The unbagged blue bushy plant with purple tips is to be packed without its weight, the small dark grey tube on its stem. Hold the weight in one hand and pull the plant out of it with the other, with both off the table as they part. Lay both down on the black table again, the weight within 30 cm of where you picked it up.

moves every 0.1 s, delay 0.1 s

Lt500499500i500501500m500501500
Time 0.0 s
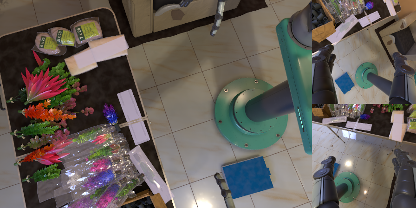C578 R535677363454577455438509578126t500425646i512574647m488574647e615587410 L539686216461576551530458586126t500575645i512426647m488426647e619601195

R497502498500499500500t500506500i500494500m500494500 L497503505500500501500t500494500i500506500m500506500
R491506495500496501500t500512500i500489500m500489500 L492507511499499502500t500488500i500512500m500512500
R482511491500493503500i500489500m500489500 L485512519498498503500t500488500i500512500m500512500
R474515489499491504500t500510499i500490499m500490499 L477516525497498505500t500490500i500511500m500511500
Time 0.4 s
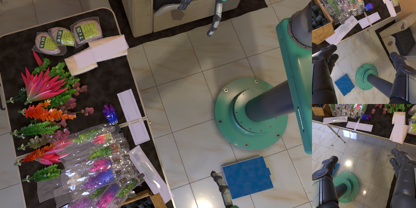C578 R532679361455576454435508576115t500433646i512565647m488565647e613588411 L536688219459576550530459586114t500567646i512435647m488435647e618602196

R468518486499489505500t500507500i500489500m500489500 L473519532496497506500t500493500i500511500m500511500
R464520484499488506500t500506500i500489500m500489500 L471522536496496507500t500495500i500511500m500511500
R462522482499487507500t500505500i500488500m500488500 L470523537496496507500t500495500i500511500m500511500
R460521482499487507500t500506500i500490500m500490500 L470523538496497507500t500494500i500504500m500504500
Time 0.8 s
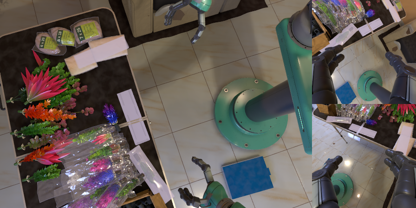C578 R518687354459573445422504563094t500442646i512553647m488553647e596599415 L524697233451575544530466589092t500558646i512448647m488448647e611606202

R461522481499487507500t500507500i500496500m500496500 L470523538496496507500t500493500i500504500m500504500
R462522482499487507500t500508500i500496500m500496500 L469522537496496508500t500492500i500503500m500503500
R461523483499487507500t500503500i500499500m500499500e459531484 L469523537496496508500t500501500
R461523483499487507500t500503500i500493500m500493500e457525475 L469523538496496508500t500493500i500510500m500510500
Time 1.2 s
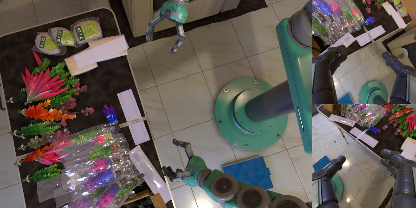C578 R502696347466568435411498545078t500450646i512546647m488546647e578615415 L511706248442572538528474592079t500550646i512453647m488453647e599614211

R462522483499488507500t500500499i500499500m500499500e457522471 L471522537496496507500t500498500i500501500m500501500
R465520482499488506500t500504500e461522468 L472521534496496507500i500502500m500502500
R467518483500489506500t500508500i500496500m500496500 L473520531496496507500t500499500i500497500m500497500
R469517485500491506500t500501500i500501500m500501500 L475518528496497506500
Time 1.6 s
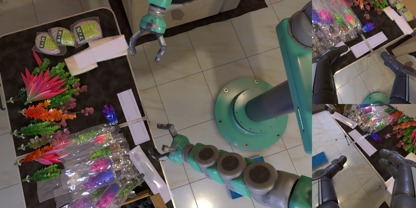C578 R486705339474565428404492527074t500453645i512543647m488543647e559626403 L498716263433568531526482595073t500547646i512457647m488457647e588624221

R471517487500491505500t500501500e470525469 L478516526497497506500i500498500m500498500
R472515488499491505500e468523473 L477516525497497506500
R472514487499492505500e468524476 L475519524497497505500
R472514487499492505500e470526479 L473521521497497504500e479525529
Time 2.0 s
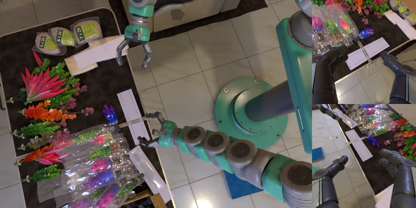C578 R474712334481562424402486513072t500455646i512543647m488543647e545637389 L487723274428564525524489596074t500547646i512455647m488455647e579634231

R475515488500492505500e471527483 L473520514498498504500e481523526
R477513489500493505500e476529486 L474518508e484523522
R483510491499494503500e483526489 L479515502e490519517
R488506494499496502500e489521493 L487512499e494514512
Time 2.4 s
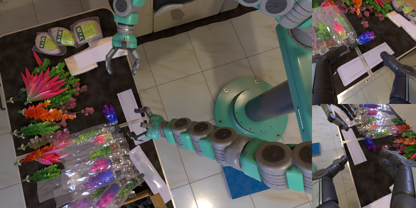C578 R464718329487561422402480501072t500455646i512544647m488544647e533649381 L476732280425562523523491597074t500547646i512455647m488455647e571644242

R494504497 L492505497
hold
hold
hold
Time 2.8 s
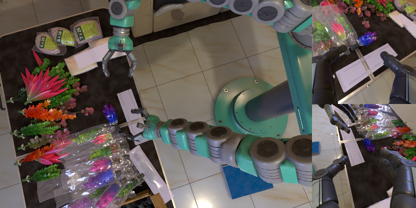C578 R462719327488560421402479498072t500455646i512544647m488544647e529655378 L474734279425562523522491597074t500547646i512455647m488455647e570648245

hold
L500500500
hold
L500500499
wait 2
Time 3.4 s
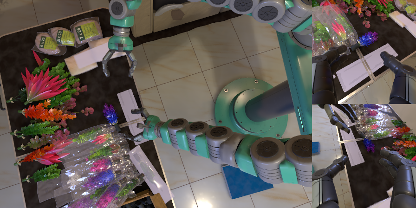C578 R462719327488560421402479499072t500455646i512544647m488544647e529655378 L474734279425562522522491597074t500547646i512455647m488455647e570648245

hold
L492501504500499500500t500496500i500505500m500505500
L485501508501499500500t500490500i500510500m500510500
L481501510501499500500t500489500i500512500m500512500e480496522
L481502511501499500500t500489500i500512500m500512500e473491522
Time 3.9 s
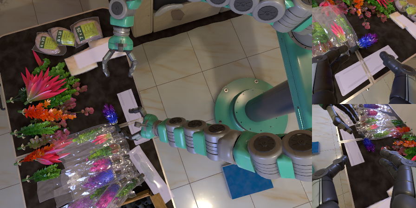C578 R462719327488560421402479499072t500455646i512544647m488544647e529654379 L471734280424562522521491597071t500545646i512457647m488457647e568649249

L481505512501499499500t500498499i500501499m500501499
L478502513502498500500t500491498i500507499m500507499
L477504513502498500500t500496500i500504500m500504500
R500500500 L476503513502498499500t500494499i500505499m500505499
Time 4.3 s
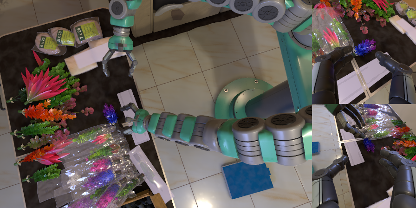C578 R462719327488560421402479499072t500455646i512544647m488544647e529654379 L462735286424562522520489597049t500534645i512467646m488467646e556645259

L475502514502498499500t500500501i500500501m500500501
L475502514502498500500t500495499i500503499m500503499
R500500500 L475500513502498501500t500489497i500509498m500509498
L475502512502498501500t500500501i500501500m500501500
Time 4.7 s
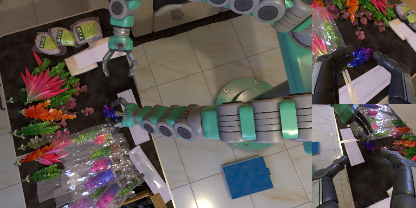C578 R462719328488560421402479499072t500455646i512544647m488544647e529654379 L452737292425562522517486598041t500529645i512471646m488471646e547647270

L478506511t500504501
L482508508501499500500
R500500500 L487510504
L493515502501499501500t500501500
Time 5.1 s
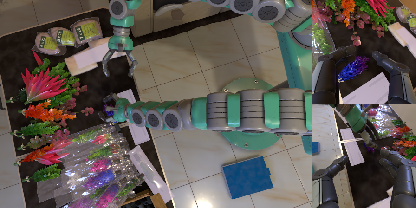C578 R462719327488560421402479499072t500455646i512544647m488544647e529654379 L444740297425562522516484597038t500528645i512473646m488473646e542653277

L497513503
L503507506500501501500
R500500500 L509503509500504501500
L513503510500506500500
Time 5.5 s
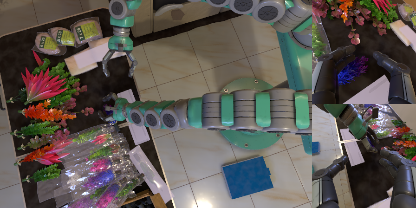C578 R462719327488560421402479499072t500455646i512544647m488544647e529654378 L443745299425561523516484597040t500529645i512472646m488472646e540658278

L515503510500507500500
L516503508500509499500
L514500505501509499500t500505500i500495500m500496500
L511493502501507499500t500510500i500490500m500490500
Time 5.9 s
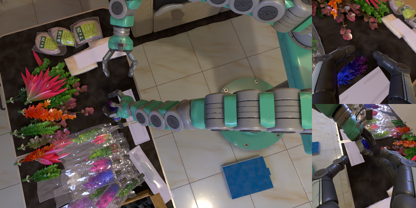C578 R462719327488560421402479499072t500455646i512544647m488544647e529655379 L449745303427561530526485595040t500529645i512472646m488471646e542656276

L508484500501505500500m500488500
L505475498500505501500m500492500
R500500500 L505474494499506503500i500497500m500498500
L508481488497510505500
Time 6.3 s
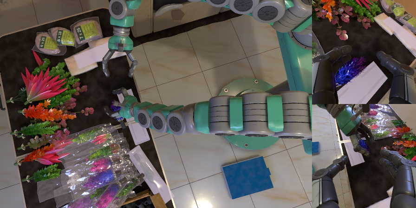C578 R462719327488560421402479499072t500455646i512544647m488544647e529655379 L452739303429561536534485593059t500538645i512464646m488461646e544650273

L511490484495514507500
L512492482494516508500
L512492481494516508500
L512491481495517509500
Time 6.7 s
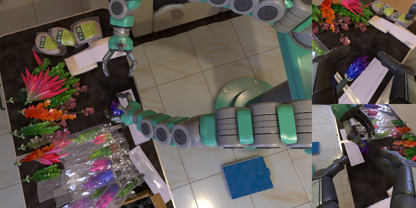C578 R462719327488560421402479499072t500455646i512544647m488544647e529655379 L456733299430557543549494587060t500539645i512462646m488461646e546645264

L512491481495517509500
L512491481495517509500
L512492480495517508500
L512491481495517508500
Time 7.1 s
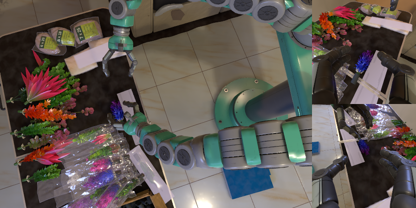C578 R462719328488560421402479499072t500455646i512544647m488544647e529655379 L462729290435553555569510571060t500539645i512462646m488461646e548644251

L512491480494517509500
L512490481495517509500
L511490480495517509500
L511491481495517509500
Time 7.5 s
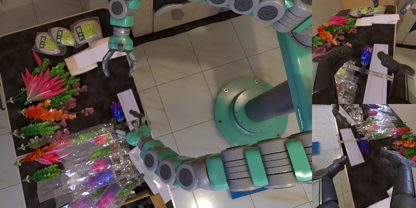C578 R462719328488560421402479499072t500455646i512544647m488544647e529655379 L467725282444551566582525551060t500539645i512462646m488461646e550643240

L512492481495517509500
L512491482495516509500
R500502497 L510492483495515508500
R499507491 L509494486496514507500
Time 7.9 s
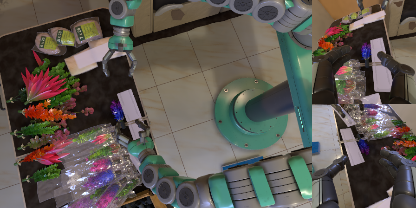C578 R462719328488560421402479499072t500455646i512544647m488544647e529654379 L473721274454550574588540528060t500539645i512462646m488461646e551643229

R498514483 L507495488497511505500
R498521475500499501500 L505495492499507504500
R498525470 L504497495499504503500
R497527468 L501499497500502501500
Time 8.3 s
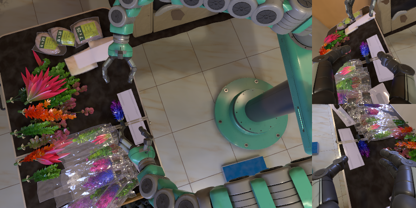C578 R461724321488560421402478498072t500455646i512544647m488544647e528658374 L476719270462550578587548511060t500539645i512462646m488461646e551644223

R497526469500500500500
R497523471
R498519476 L500500500
R499514483
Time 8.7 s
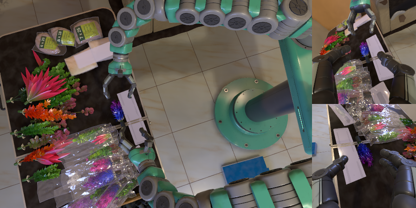C578 R460735307489560421402478497072t500455646i512544647m488544647e525667365 L477718269463550578587548510060t500539645i512462646m488461646e551644222

R499508489500500501500
hold
R499500499
hold
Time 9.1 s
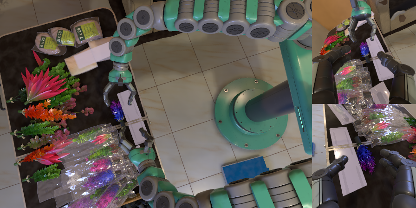C578 R459740302489560421403478497072t500455646i512544647m488544647e525671361 L477718269463550578587549510060t500539645i512462646m488461646e551644222

hold
R498502499502498500500
R496505497505495500500
R495508495507493501500
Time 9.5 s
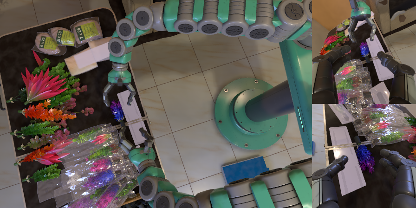C578 R459740302489561422403478496072t500455646i512544647m488544647e524672361 L477718269463550578587549510060t500539645i512462646m488461646e551644222

R495512494508492501500
R494514492506494501500e491526495
R496519491504497501500t500503500i500497500m500497500e492522499
R496516491501499501500i500498500m500498500e494514502
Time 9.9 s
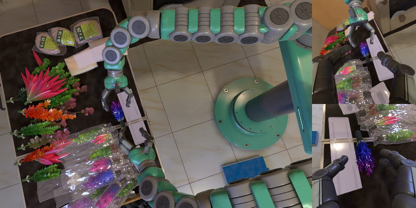C578 R457746299497570428404478482072t500455646i512544647m488544647e520682358 L477718269463550578587549510060t500539645i512462646m488461646e551644222

R498514493t500508500i500494500m500494500e496510503
R499509497t500504500i500496500m500496500e498506502
R500505499t500505500i500495500m500495500e499502501
Rt500505500i500495500m500495500
